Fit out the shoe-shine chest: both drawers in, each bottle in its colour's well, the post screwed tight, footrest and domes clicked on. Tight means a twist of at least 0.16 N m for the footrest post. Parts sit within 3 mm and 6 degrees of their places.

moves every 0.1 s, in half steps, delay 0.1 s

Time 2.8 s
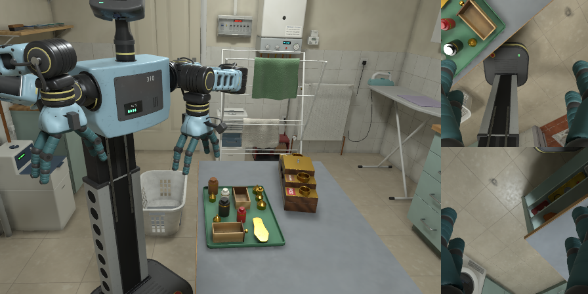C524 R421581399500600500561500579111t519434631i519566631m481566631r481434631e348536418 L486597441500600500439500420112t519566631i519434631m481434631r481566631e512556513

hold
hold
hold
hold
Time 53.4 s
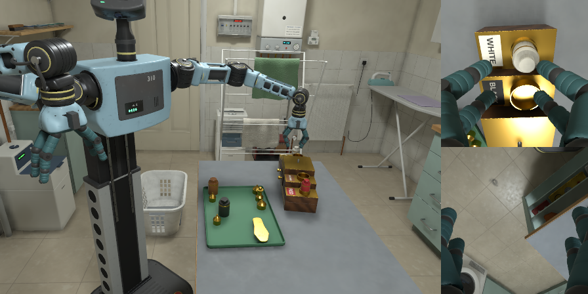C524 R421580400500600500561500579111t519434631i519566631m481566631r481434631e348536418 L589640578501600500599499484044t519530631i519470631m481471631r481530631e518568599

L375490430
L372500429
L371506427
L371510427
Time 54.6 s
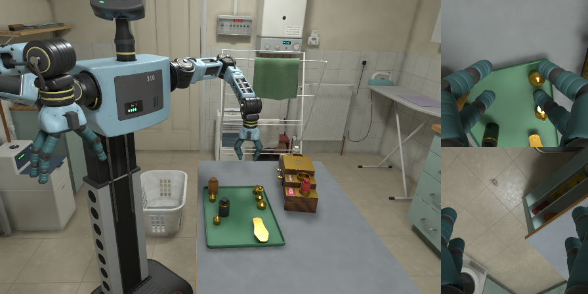C524 R421580399500600500561500579111t519434631i519566631m481566631r481434631e348536418 L529644543501600501599499484044t519530631i519470631m481471631r481530631e507563612

L375526430
L377528431e549540446
L378534433
L392536440
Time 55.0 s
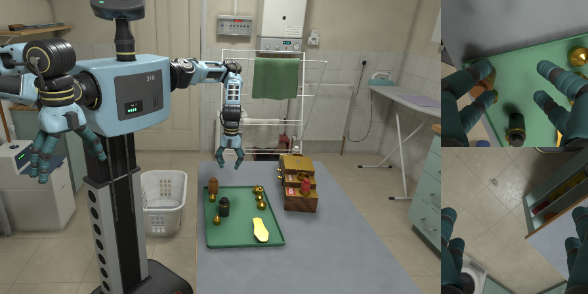C524 R421581399500600500561500579111t519434631i519566631m481566631r481434631e348536418 L509649532500600500599500484044t519530631i519470631m481471631r481530631e514569604

L414540453
L440534468
hold
hold
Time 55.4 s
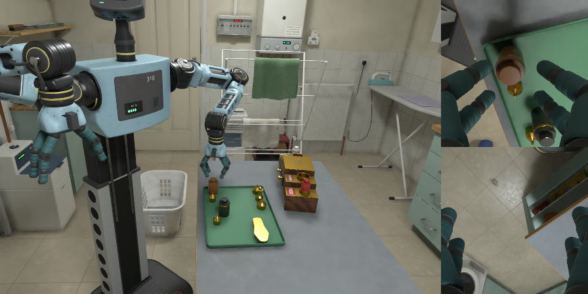C524 R421581399500600500561500579111t519434631i519566631m481566631r481434631e348536418 L499654526500600500599500484044t519530631i519470631m481471631r481530631e519575596

hold
hold
hold
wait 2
L501500502
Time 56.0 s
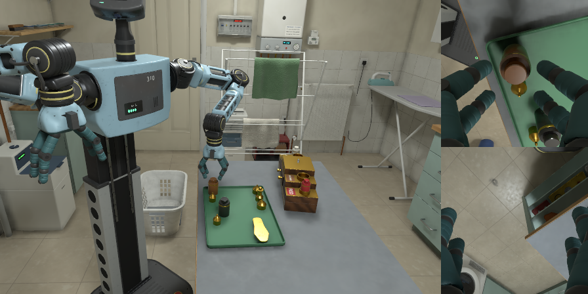C524 R421581399500600500561500579111t519434631i519566631m481566631r481434631e348536418 L498655525500600500599500484044t519530631i519470631m481471631r481530631e519576595

L502502504
hold
hold
hold
L499512503t500495500i500505500m500505500r500495500
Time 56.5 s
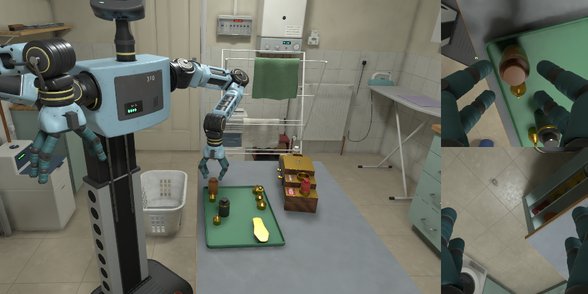C524 R421580399500600500561500579111t519434631i519566631m481566631r481434631e348536418 L498655525500600500599500484044t519530631i519470631m481471631r481530631e519576595

L498528501
L498542501t500495500i500505500m500505500r500495500
L498550501t500495500i500505500m500505500r500495500
L499548503t500495500i500505500m500505500r500495500
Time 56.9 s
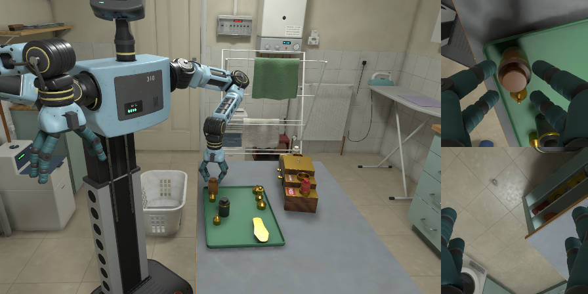C524 R421580399500600500561500579111t519434631i519566631m481566631r481434631e348536418 L498659525500600500599500484033t519524631i519475631m481475631r481525631e520578594

L499542503t500495500i500505500m500505500r500495500
L499528503t500495500i500505500m500505500r500495500
Lt499500500i500505500m500500499r500495500
Lt500498499i500503499m500504499r500497499
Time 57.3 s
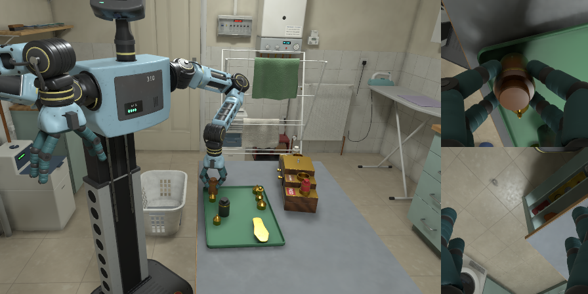C524 R421581399500600500561500579111t519434631i519566631m481566631r481434631e348536418 L498666525500600500599500484023t519519631i519480631m481480631r481520631e520580592

L501500502t500494498i500509497m500510497r500491497
L503478503t500489497i500514495m500516495r500486495
L513452501t500489496i500515494m500516494r500484494
L539426499500498500500
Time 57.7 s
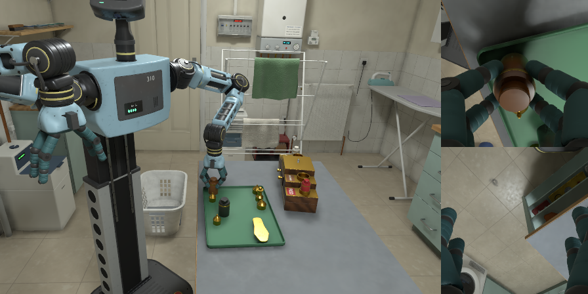C524 R421581399500600500561500579111t519434631i519566631m481566631r481434631e348536418 L499663525500600500599500484021t519518631i519481631m481482631r481518631e519579593

L568412498
L595414496
L613422495500498500500
L625432495
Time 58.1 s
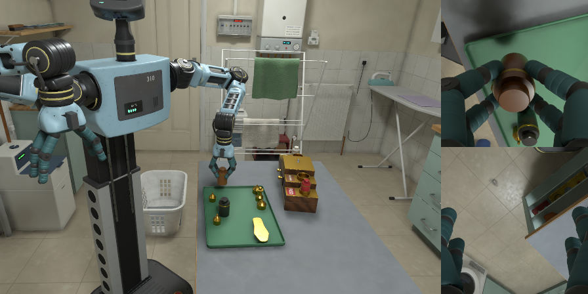C524 R421580399500600500561500579111t519434631i519566631m481566631r481434631e348536418 L512650525500600500599500485020t519518630i519481630m481482630r481518631e518573597

L631440494
L635448493499498498500
L635454493e514486481
L636458495499496498500e519484473
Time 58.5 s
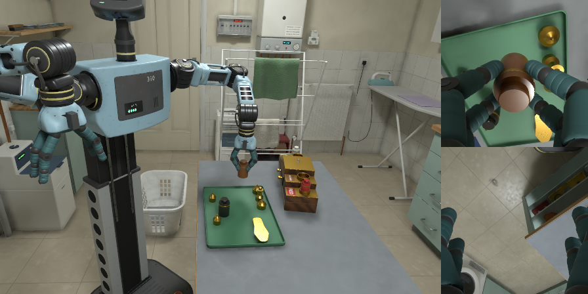C524 R421580399500600500561500579111t519434631i519566631m481566631r481434631e348536418 L533642524499600500599501486020t519518630i519481630m481482630r481518631e519570597

L638460494e523488465
L640462495
L640464493499498498500
L640470493499498498500
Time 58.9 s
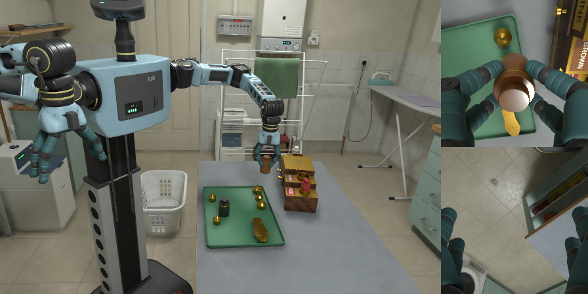C524 R421580399500600500561500579111t519434631i519566631m481566631r481434631e348537418 L555636522499600500599501487020t519518630i519481630m481482630r481518631e523568591

L640474493
L640484493499496498500
L636496495
L611514496
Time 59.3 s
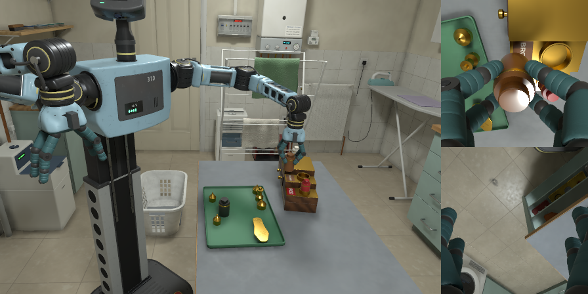C524 R421580399500600500561500579111t519434631i519566631m481566631r481434631e347537418 L578633521498600499599502489020t519518630i519481630m481482630r481518631e528569579

L579528498
L543526500
L520518501
hold
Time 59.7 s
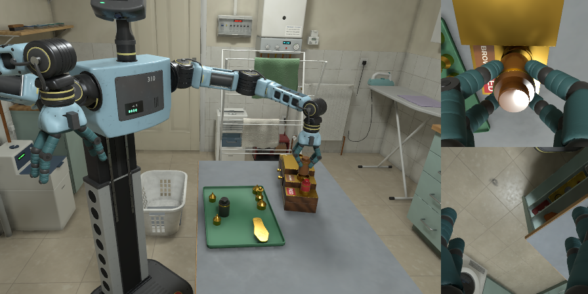C524 R421580399500600500561500579111t519434631i519566631m481566631r481434631e347537419 L588637520499600499599501489020t519518630i519481630m481482630r481518631e530571570

hold
L498500501501500497500
hold
hold
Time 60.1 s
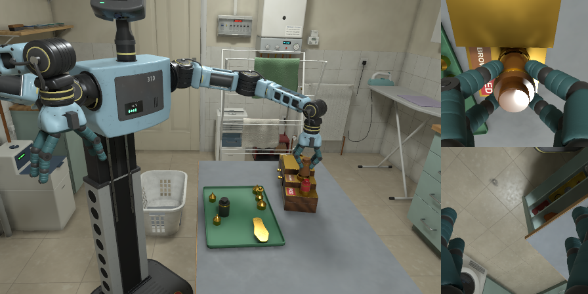C524 R421580399500600500561500579111t519434631i519566631m481566631r481434631e347537418 L588638520500600500599500489020t519518630i519481630m481482630r481518631e530571569

L498500501
L496504502
L496512502
L496522502
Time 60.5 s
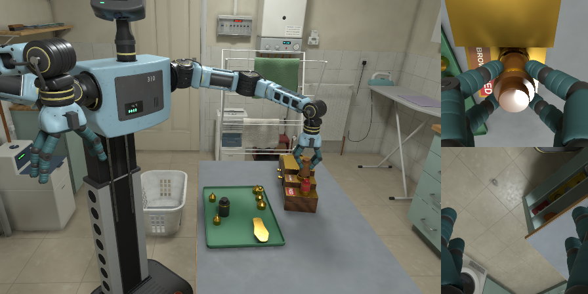C524 R421580399500600500561500579111t519434631i519566631m481566631r481434631e347537418 L588638520500600500599500489020t519518630i519481630m481482630r481518631e530571569

L498528501
L498528501
L498520501
hold
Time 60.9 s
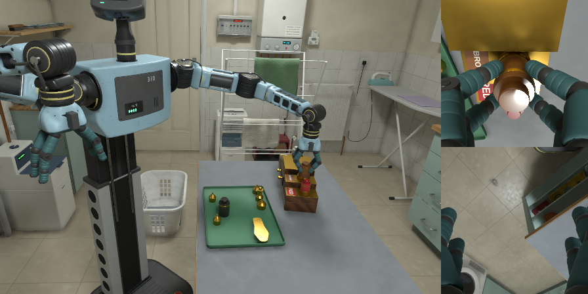C524 R421580399500600500561500579111t519434631i519566631m481566631r481434631e347537418 L588642520500600500599500489020t519518630i519481630m481482630r481518631e529573569

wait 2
Lt499493498i500511496m500511496r500489496
Lt500498499i500504499m500504499r500496499
Lt500501500i500499500m500499500r500501500
Lt500503500i500497500m500497500r500503500
Lt500505500i500495500m500495500r500505500
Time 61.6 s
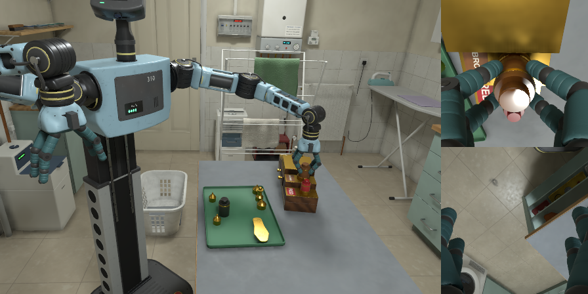C524 R421580399500600500561500579111t519434631i519566631m481566631r481434631e347537418 L588643520500600500599500489023t519519631i519480631m481480631r481520631e529573568

Lt500510500i500490500m500490500r500510500
Lt500509500i500490500m500490500r500509500
Lt500505500i500495500m500494500r500506500
Lm500498500r500502500
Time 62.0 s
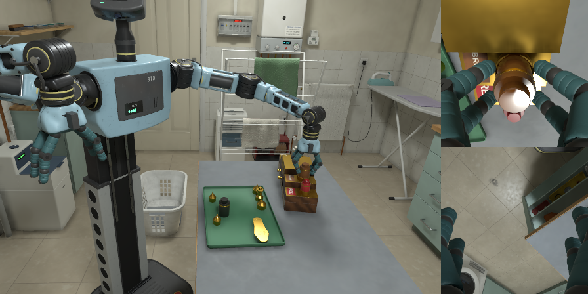C524 R421580399500600500561500579111t519434631i519566631m481566631r481434631e347537418 L588643520500600500599500489042t519529631i519471631m481471631r481529631e529573568

hold
L498494501
L498474501
L496448500
L486422497
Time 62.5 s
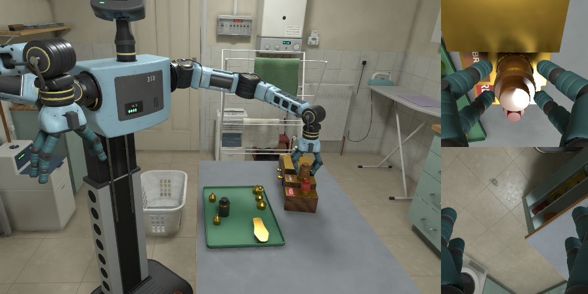C524 R421580399500600500561500579111t519434631i519566631m481566631r481434631e347537418 L588642520500600500599500489043t519529631i519470631m481470631r481529631e530572569

L468412489
L435436477
L401472464
L379504456
